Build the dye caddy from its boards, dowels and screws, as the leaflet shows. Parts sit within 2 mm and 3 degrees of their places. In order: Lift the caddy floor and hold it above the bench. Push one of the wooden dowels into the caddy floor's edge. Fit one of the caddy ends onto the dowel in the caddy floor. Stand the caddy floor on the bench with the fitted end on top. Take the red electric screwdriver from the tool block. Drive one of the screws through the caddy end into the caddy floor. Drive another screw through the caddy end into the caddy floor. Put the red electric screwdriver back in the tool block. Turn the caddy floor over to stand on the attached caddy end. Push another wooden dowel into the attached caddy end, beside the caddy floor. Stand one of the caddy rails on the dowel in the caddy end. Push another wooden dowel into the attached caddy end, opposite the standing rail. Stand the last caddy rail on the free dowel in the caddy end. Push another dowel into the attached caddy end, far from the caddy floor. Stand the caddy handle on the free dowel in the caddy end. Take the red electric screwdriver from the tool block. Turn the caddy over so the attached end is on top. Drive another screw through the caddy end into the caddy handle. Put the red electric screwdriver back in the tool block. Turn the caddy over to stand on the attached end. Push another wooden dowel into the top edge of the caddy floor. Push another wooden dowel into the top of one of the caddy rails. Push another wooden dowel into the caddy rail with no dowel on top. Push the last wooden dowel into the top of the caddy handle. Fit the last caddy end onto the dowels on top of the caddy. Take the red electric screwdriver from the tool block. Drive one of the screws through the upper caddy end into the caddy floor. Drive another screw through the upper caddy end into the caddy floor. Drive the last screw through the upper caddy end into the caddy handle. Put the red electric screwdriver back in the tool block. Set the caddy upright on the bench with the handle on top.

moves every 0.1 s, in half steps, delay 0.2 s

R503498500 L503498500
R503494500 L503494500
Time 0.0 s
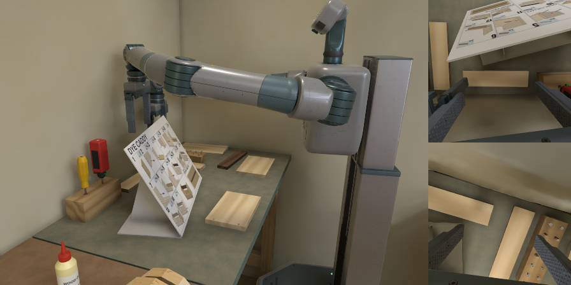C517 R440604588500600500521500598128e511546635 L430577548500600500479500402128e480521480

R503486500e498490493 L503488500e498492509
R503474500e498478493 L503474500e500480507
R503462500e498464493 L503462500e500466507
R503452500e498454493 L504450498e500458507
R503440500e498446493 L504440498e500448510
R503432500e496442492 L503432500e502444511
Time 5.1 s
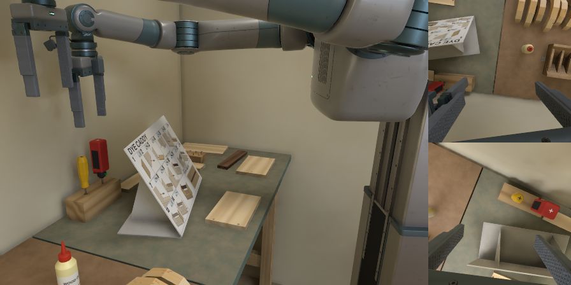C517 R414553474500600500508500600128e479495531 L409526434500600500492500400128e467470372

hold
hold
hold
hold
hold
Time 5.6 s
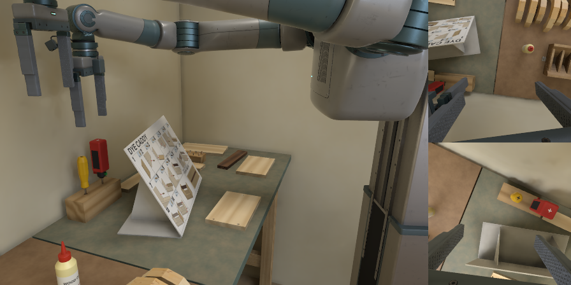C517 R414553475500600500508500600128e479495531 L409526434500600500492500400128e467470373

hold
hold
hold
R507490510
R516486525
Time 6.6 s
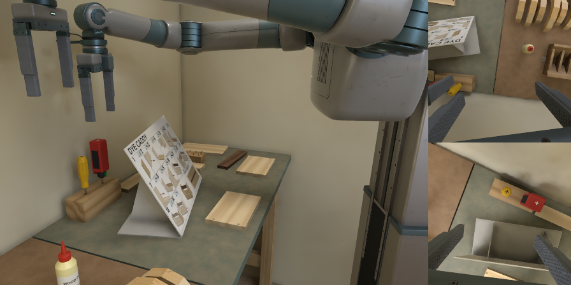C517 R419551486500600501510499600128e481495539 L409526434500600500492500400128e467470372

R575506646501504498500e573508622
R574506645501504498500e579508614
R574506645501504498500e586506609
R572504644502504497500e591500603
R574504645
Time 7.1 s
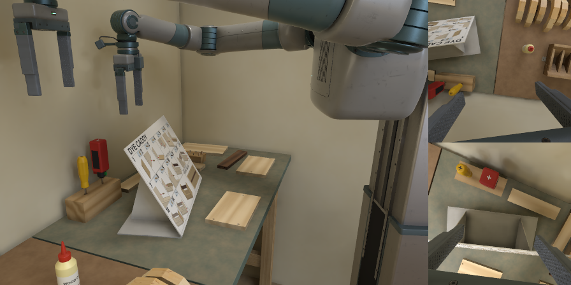C517 R434553517500600502512498599128e497497568 L409526435500600500492500400128e467469372

R572504644503504500500
R573506642
R572514641503504500500
R572522641
R570536637502504497500e598502553
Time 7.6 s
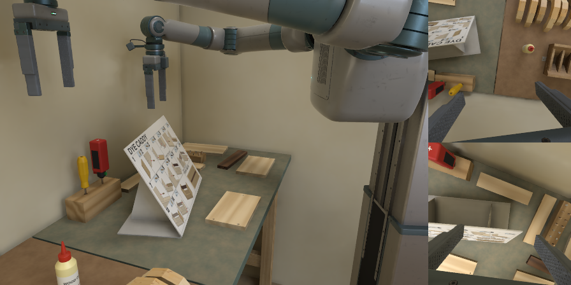C517 R450554550500600503515497599128e520497590 L409526435500600500492500400128e467470373

R568546636e595498546
R568554633503504500500
R568558633
R568558633503504500500
R568560633
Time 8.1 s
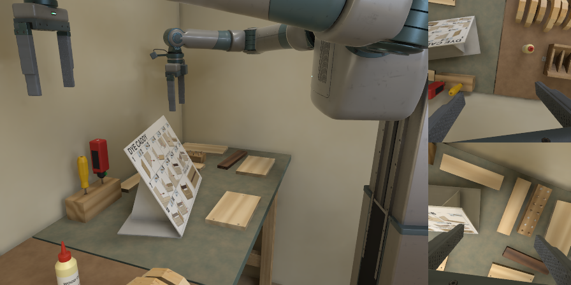C517 R465564580501600504517496598128e543497603 L409526435500600500492500400128e467470373

R566562632503504500500
R565566631
R564568628504504501500
R564572625
R563578622504504501500
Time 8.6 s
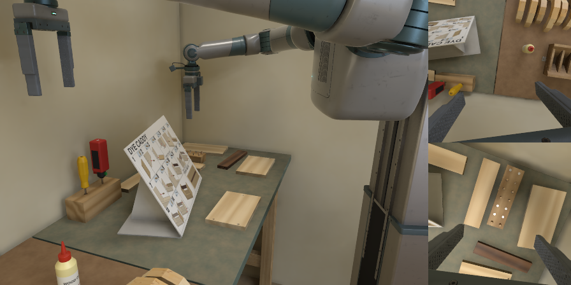C517 R479578610502600505520495598128e561498608 L409526435500600500492500400128e467470373

R559584619
R556596612504504501500
R550606600e483530492
R538610576504504501500e467540490
R526602552e462544487
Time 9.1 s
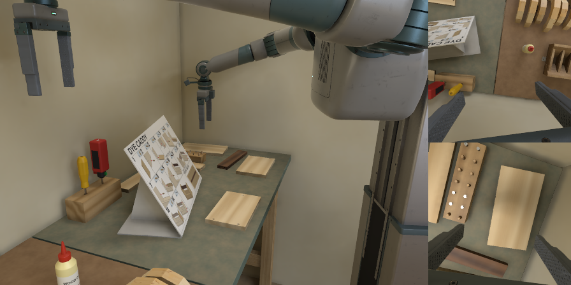C517 R492598636502600506522494597128e568500609 L409526435500600500492500400128e467470373

R515580526
R509554512
R505528504
hold
hold
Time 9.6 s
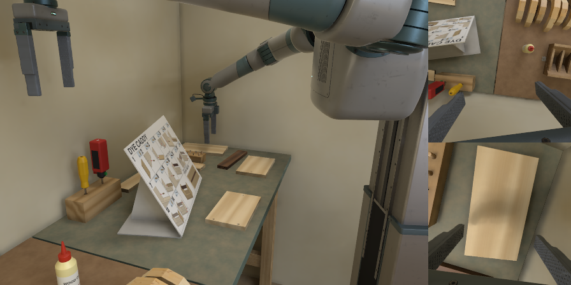C517 R497617646502600507523492597128e563507607 L409526435500600500492500400128e467470372

hold
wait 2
R501494496
R502492494
hold
hold
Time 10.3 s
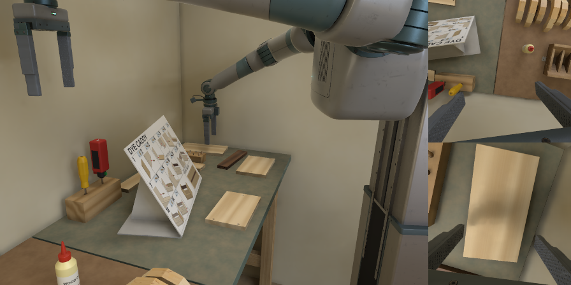C517 R496618646502600508523492597128e562508607 L409526435500600500492500400128e467470373

hold
R502512494
R503526492500502500500
R503544490
R503550490500504500500
R503548492
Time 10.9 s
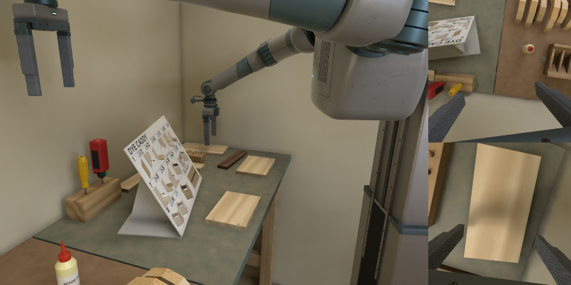C517 R497619645502600508524492597128e562509607 L409526435500600500492500400128e467470373

R503538492
R504526498
R501518498
R503510502
R505502504
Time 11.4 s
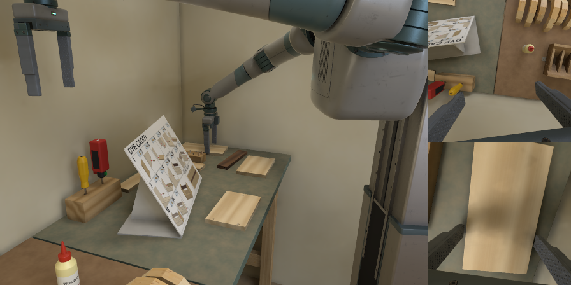C517 R497629644502600507525492596128e559515605 L409526435500600500492500400128e467470373

R504498505
R502498504499498502500
R503500502497498500500
R503500502494498501500
R503502500493498502500
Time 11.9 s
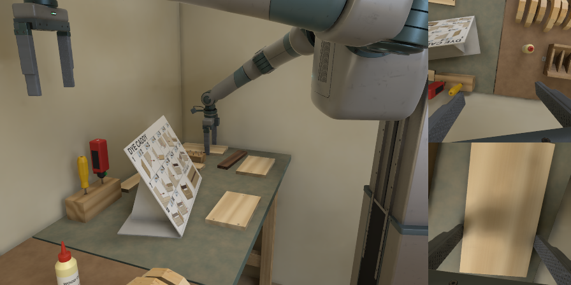C517 R497631645502600507525493597128e558516604 L409526435500600500492500400128e467470373

R503506500493498502500
R501510498492498501500
R501514498492498501500
R501516498492498501500
R502518497493500502500
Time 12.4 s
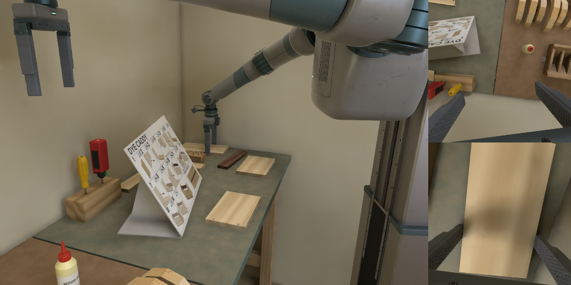C517 R497631646501600504524496597128e557518603 L409526434500600500492500400128e467470373

hold
hold
hold
hold
hold
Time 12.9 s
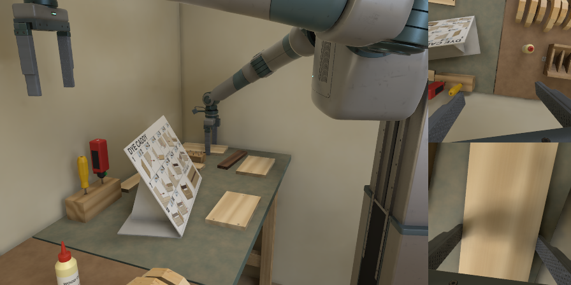C517 R497633646500600500524500597128e555520602 L409526435500600500492500400128e467470373

hold
R501502496500502500500
R501502496500504500500
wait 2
R501502496500498500500
R501502496500496500500
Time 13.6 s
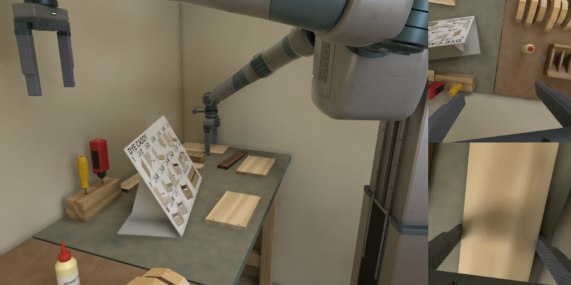C517 R497633646500600500525500597128e555520602 L409526435500600500492500400128e467470373

R501502496500494500500
R502502497500494500500
R502502497500494500500
hold
R502502497500500500500
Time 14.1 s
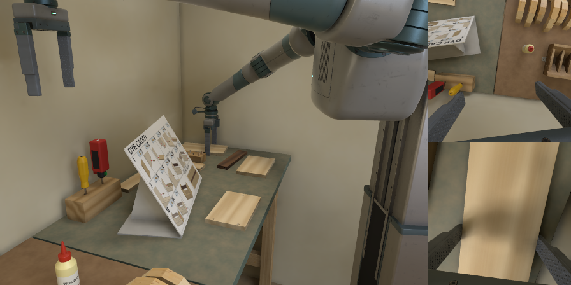C517 R497633646500600500523500597128e555520602 L409526435500600500492500400128e467470373

R502502497500502500500
R502502497500504500500
hold
hold
hold
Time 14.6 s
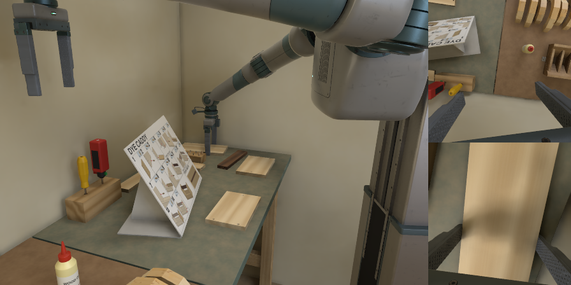C517 R497633646500600500523500597128e555520602 L409526435500600500492500400128e467470373

R502494497503502500500
R502486497506502499500
R504484495508500499500
R501482496508500499500
R502484494508500499500
R502488494508502499500
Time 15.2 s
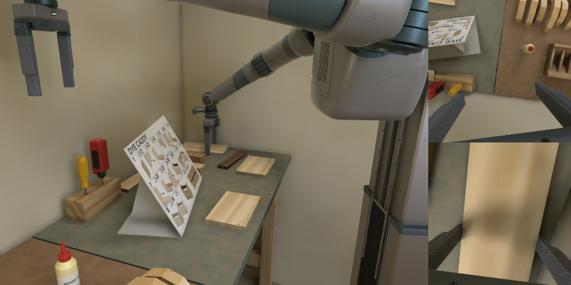C517 R497633646501600502524498597128e556519603 L409526435500600500492500400128e467470373

R502492494
R500494493503502500500
R499494492e486498499
R499494492
R500488493
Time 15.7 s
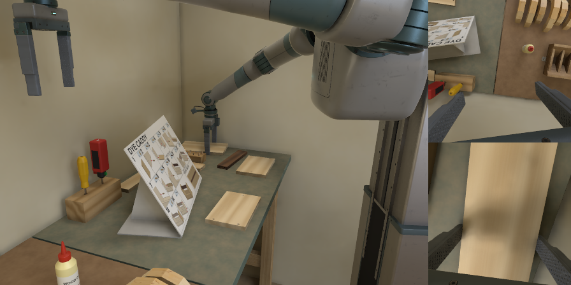C517 R497631645502600507525493597128e558516604 L409526435500600500492500400128e467470372

R502482494
R504474495
R502466497
R502456497
R502448497
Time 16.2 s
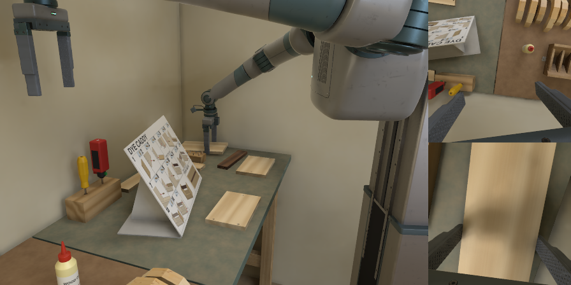C517 R497629644502600507525493596128e558514605 L409526435500600500492500400128e467470372

R501444498
R501448498
R502464497
hold
hold
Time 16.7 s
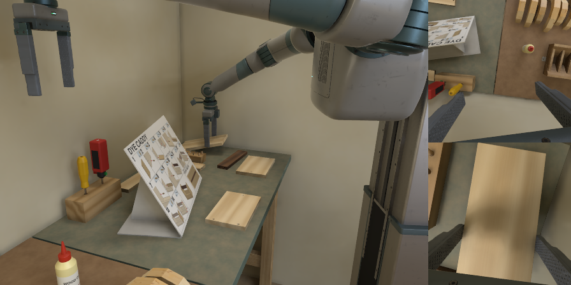C517 R497619644502600507525493597128e562508607 L409526435500600500492500400128e467470372

hold
R500508500
R499524502501500498500
R498542503
R498550503
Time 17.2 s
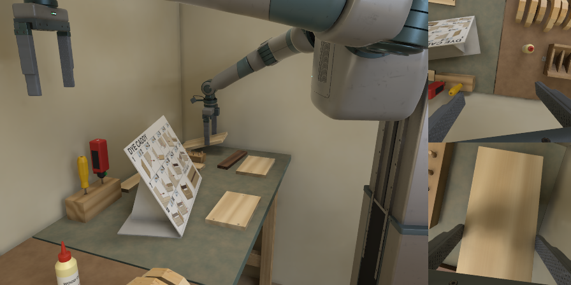C517 R497619645502600507525493597128e563508607 L409526435500600500492500400128e467470373

R500546503
R502536501
R503524500
R501516498
R502508501
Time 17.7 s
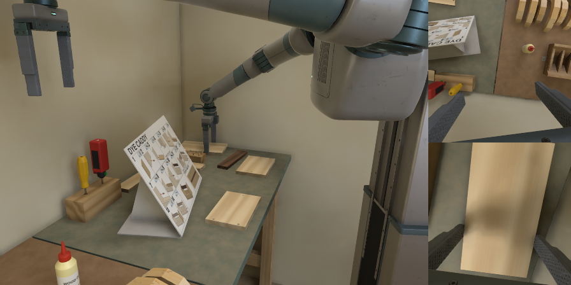C517 R496629646502600507525493597128e558515604 L409526435500600500492500400128e467470373

R503504502
R504500505
R504498505500498500500
R505500504499498502500
R504500501496498502500
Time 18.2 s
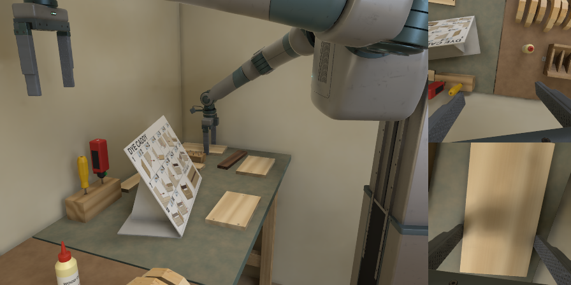C517 R496631646502600507525493597128e556517603 L409526435500600500492500400128e467470373

R504502501493500502500
R503504500492500501500
R503510500492500501500
R503514500492498501500
R503516500493498502500
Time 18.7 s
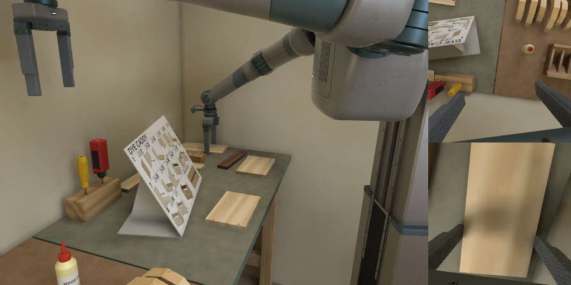C517 R496631647501600504524496597128e555518603 L409526434500600500492500400128e467470373

R502516497
R502516497
R502514497497500500500
hold
hold
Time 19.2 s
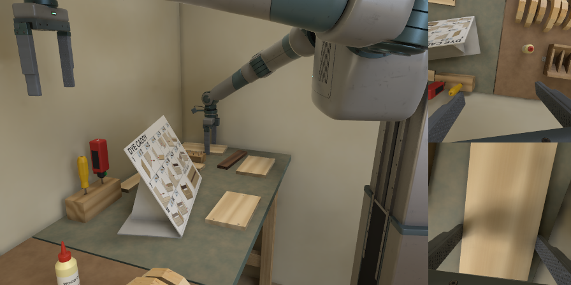C517 R497632647500600501524499597128e554520602 L409526435500600500492500400128e467470373

hold
R502502497500502500500
hold
R502502497500504500500
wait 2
R501502496500500500500
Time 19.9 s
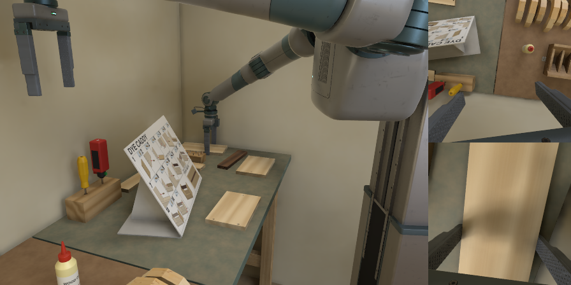C517 R497633647500600500524500597128e553521601 L409526435500600500492500400128e467470373

R501502496500498500500
R501502496500496500500
R502502497500494500500
hold
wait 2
R504502495500502500500
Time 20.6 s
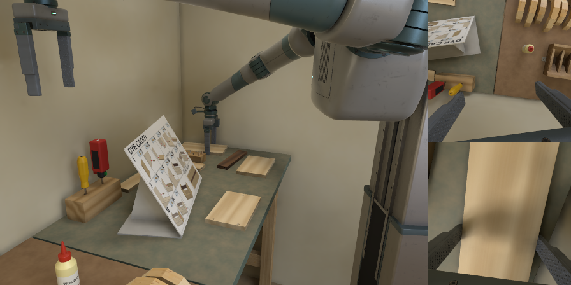C517 R496633647500600500523500597128e553521601 L409526435500600500492500400128e467470373

hold
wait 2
R501494496504502498500
R502486494507502498500
R502484494508502499500
R501484496508500499500
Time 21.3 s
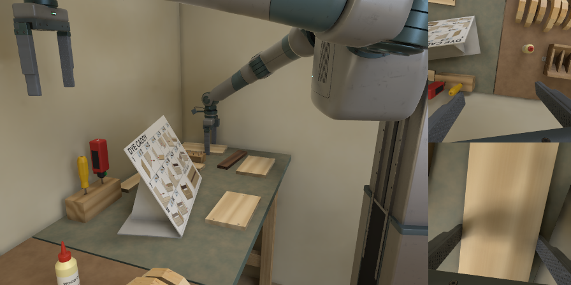C517 R497633647500600500524500597128e554521601 L409526435500600500492500400128e467470373

R501486496508500499500
R501488496508500499500
R502490494506502499500
R500492493
R502494491
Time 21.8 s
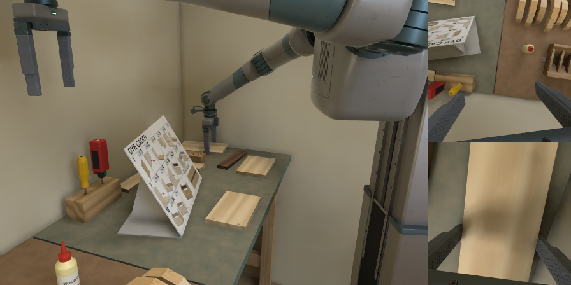C517 R496631647502600506524493597128e556517603 L409526435500600500492500400128e467470372

R500494490500502500500
R502490491
R500484493e493490500
R501474496
R502466497
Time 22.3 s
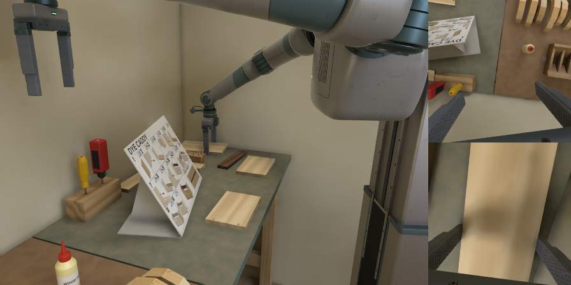C517 R496631646502600507526492596128e557517604 L409526435500600500492500400128e467470373

R504456498
R504448498
R501444498
R501448498
R501464498
